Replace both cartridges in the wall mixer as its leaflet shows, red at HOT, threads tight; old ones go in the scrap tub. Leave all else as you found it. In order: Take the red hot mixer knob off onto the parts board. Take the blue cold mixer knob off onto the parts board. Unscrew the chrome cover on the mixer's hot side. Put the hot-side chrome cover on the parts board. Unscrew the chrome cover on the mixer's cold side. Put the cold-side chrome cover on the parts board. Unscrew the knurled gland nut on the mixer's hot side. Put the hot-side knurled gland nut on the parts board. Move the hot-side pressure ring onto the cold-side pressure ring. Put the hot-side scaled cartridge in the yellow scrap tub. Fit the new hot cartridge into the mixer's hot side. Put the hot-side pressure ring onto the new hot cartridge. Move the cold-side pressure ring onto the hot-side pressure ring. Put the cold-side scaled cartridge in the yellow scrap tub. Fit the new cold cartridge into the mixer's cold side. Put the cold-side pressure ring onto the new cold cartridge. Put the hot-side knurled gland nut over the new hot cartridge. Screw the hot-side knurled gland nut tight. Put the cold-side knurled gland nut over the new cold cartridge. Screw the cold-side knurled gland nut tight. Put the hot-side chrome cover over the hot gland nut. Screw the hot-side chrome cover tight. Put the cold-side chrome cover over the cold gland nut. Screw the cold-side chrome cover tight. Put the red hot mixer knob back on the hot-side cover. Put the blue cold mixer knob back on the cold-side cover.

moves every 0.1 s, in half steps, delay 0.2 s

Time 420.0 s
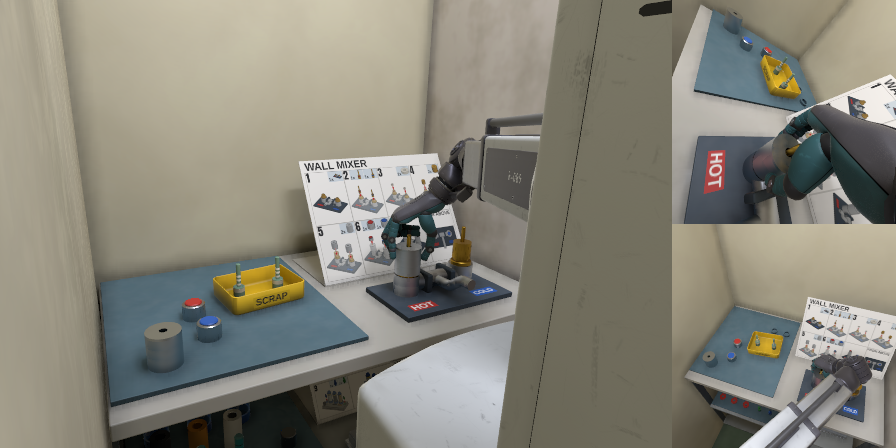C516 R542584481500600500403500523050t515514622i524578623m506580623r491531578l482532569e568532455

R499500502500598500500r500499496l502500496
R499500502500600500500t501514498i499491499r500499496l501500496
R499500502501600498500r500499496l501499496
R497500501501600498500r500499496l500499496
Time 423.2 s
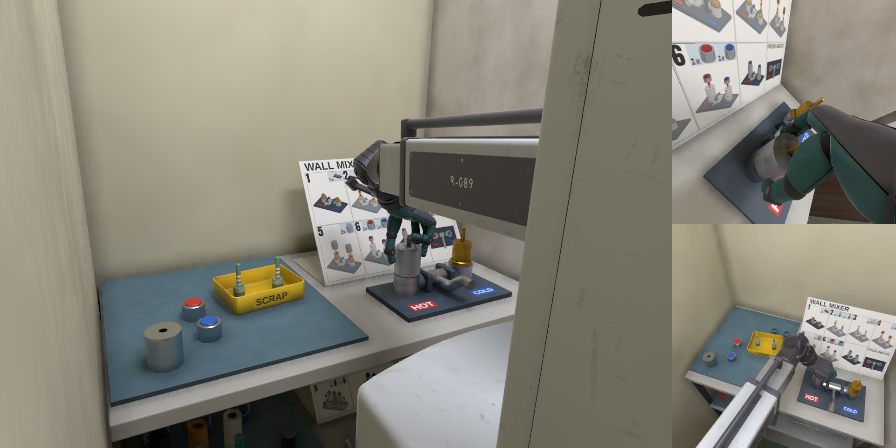C516 R541585482500600499567501574068t515506622i524589623m507590623r492530576l482532567e532532436

R503500499502400501500l500500502
R503500499503400502500l500500502
R502498501502400504500
R502498501501400503500l500500502
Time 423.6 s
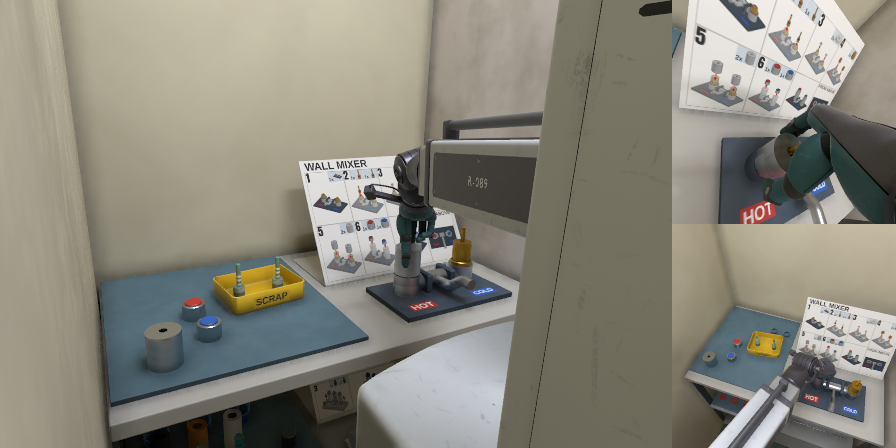C516 R541585482501600499501501600068t515506622i524589623m507589623r491531578l482532569e547531430

R503498502501400503500
R503500502501400503500t500501500m500499500
R503500502501400503500t500505500i500497500m500496500
R501500503501400503500m500495500
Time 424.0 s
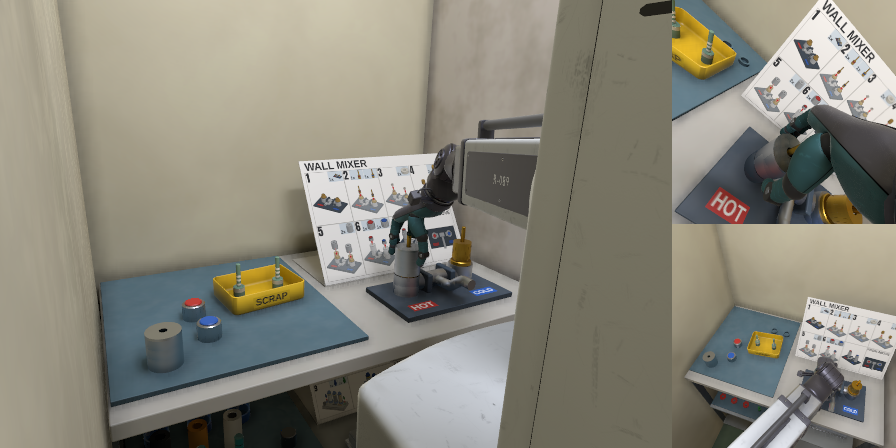C516 R541585481501600500442501581068t515506622i524589623m507589623r491531578l482532570e558531435

R501498503499406502500i500496500m500495500
R501498503499416502500t500502500i500495500m500495500
R502500501496436502500i500495500m500495500
R502500501497458501500t500502500i500495500m500495500
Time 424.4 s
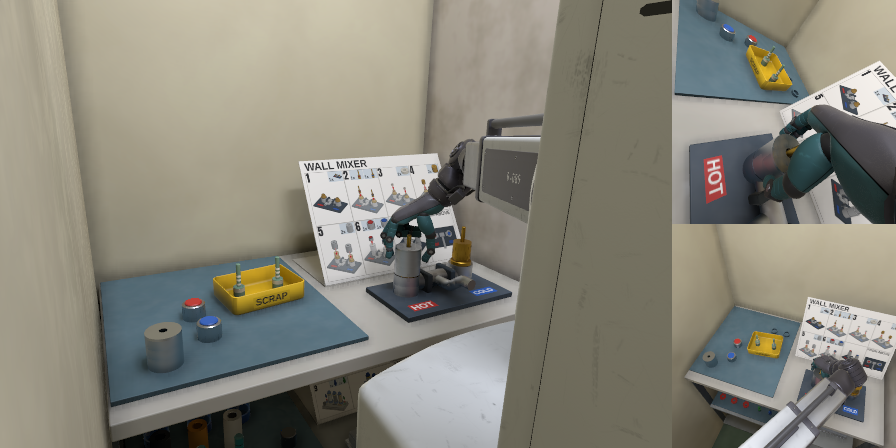C516 R542584481501600501403501526059t515511622i524585623m507584623r491531579l482532570e567532451

R502500501497478501500t500503500i500495500m500495500
Rt500503500i500495500m500495500
Ri500495500m500499500
Rt500501500i500499500m500498500
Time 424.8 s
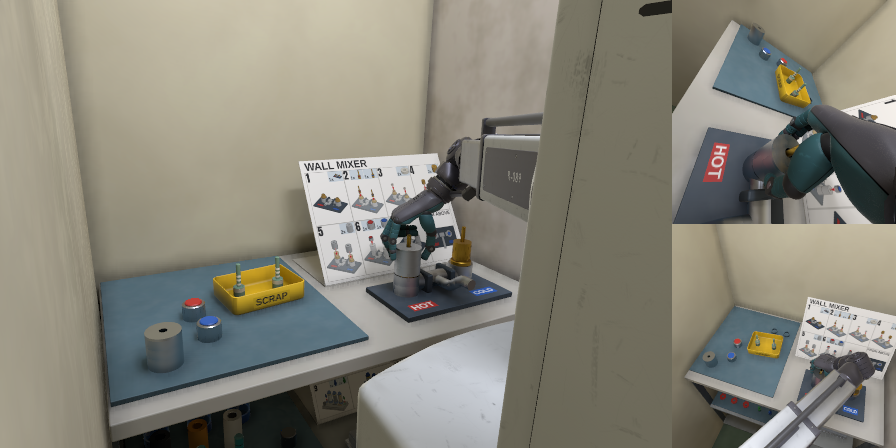C516 R542584481500600500400500499051t515513622i524579623m507579623r491531579l482532570e568532461

Rt500507499i500497500m500495499r500500497l501500499
R502502501500502500500t500513498i499494500m500492498r501499496l501499496
R502502501500506500500t501515497i499492499m500491497l502499496
R501500503500514500500t501516497i499491499m500489497r500499496l502499496
R501500503500522500500r500499496l502500496
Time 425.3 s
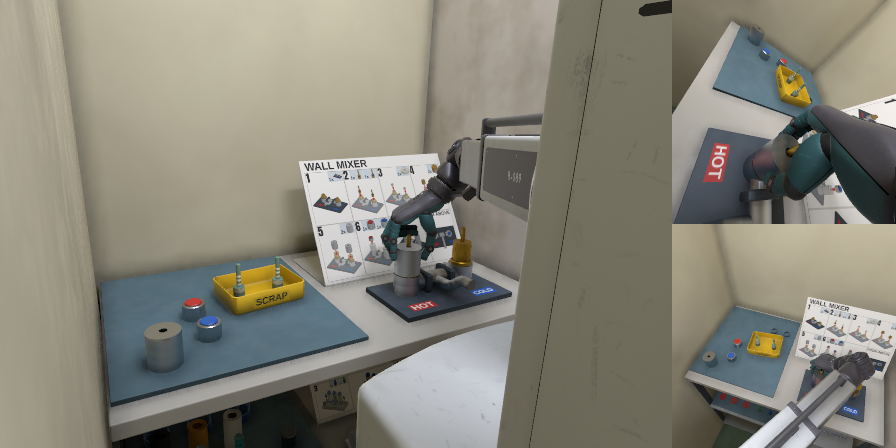C516 R542584481500600500400500501049t515515622i524578623m507579623r492531576l482531567e568532460

R499500502500542500500m499489498r500499496l501499496
R499500502500564500500r500499496l501499496
R499500502500582500500r500499496l500499496
R499500502500592500500
